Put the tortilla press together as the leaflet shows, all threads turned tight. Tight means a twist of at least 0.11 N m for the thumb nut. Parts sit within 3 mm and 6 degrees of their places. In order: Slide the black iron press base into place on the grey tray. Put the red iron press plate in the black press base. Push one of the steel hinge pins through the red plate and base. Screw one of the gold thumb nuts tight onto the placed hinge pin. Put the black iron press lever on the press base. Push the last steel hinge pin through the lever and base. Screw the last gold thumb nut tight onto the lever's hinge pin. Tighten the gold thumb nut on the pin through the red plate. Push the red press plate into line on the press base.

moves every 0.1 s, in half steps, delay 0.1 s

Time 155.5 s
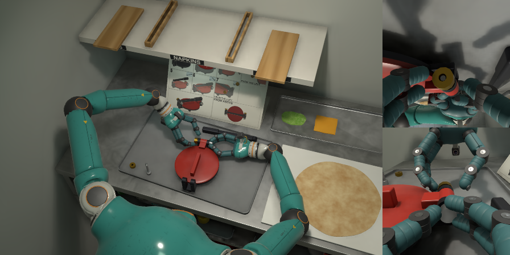C552 R494831492405510530530500595006t500487645i512507645m488513646e557822400 L476829500563570467550496586039t500527645i512474646m488468648e383759479

Lm500505499
hold
L500502502m500502500
L501502504
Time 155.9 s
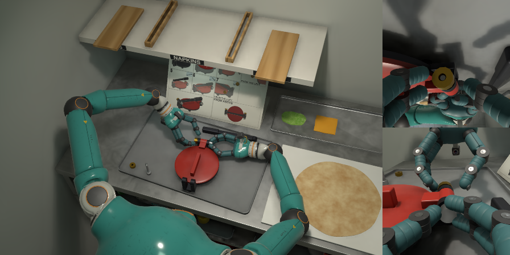C552 R494831492405510530530500595006t500487645i512507645m488513646e557822400 L476829500563570467550495586036t500527645i512474646m488473647e383759479

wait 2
L500500500
hold
L500498500
L500492502
